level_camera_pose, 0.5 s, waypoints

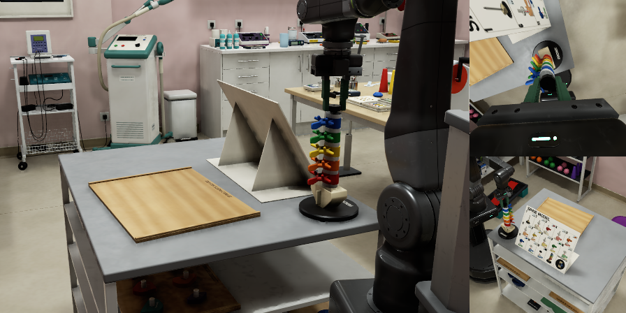R 238 255 1277, 0 100 0, 99 0 12, 30. Base. Camera 528, 0 29 96, 100 0 0
R560564569500600500599500512030 B500500500

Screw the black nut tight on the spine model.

R560564569500600500597500474000
